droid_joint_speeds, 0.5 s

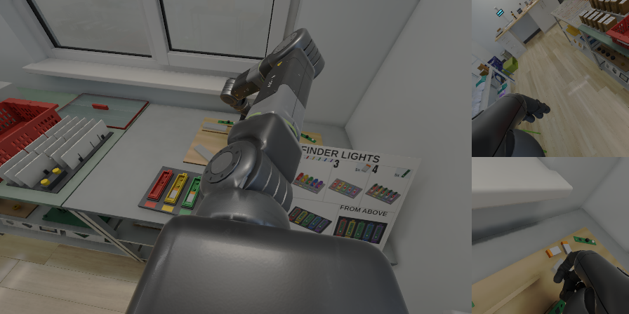R joints 53 110 -97 79 -103 68 -43, 41 -785 66, 5 -9 -99, -91 -42 -1, 29, tips 16 16 107, 16 77 108, 6 43 74, -10 40 66, -21 39 60. L joints 113 25 -57 78 69 -111 45, 517 139 524, 0 0 -100, -100 0 0, 96, tips 15 12 123, 21 -106 124, 4 -106 125, -13 -107 122, -28 -104 102. Torso joints 291. Base. Head -81 47. Camera 23 -82 601, 7 -67 -74, -99 -15 4

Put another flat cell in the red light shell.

[0.20, 0.31, -0.78, -0.23, 0.01, -1.22, -1.24, 0.70, 0.000, 0.000, 0.000, 0.000, 0.000, 0.000, 0.000, 0.000, 0.000, 0.000, 0.000, 0.000, 0.000, 0.000, 0.000, 0.00, 0.00, 0.00, 0.00, 0.00, 0.00, 0.00, 0.00, 0.000, 0.000, 0.000, 0.000, 0.000, 0.000, 0.000, 0.000, 0.000, 0.000, 0.000, 0.000, 0.000, 0.000, 0.000, 0.001, 0.000, 0.000, 0.000, 0.00, 0.00]
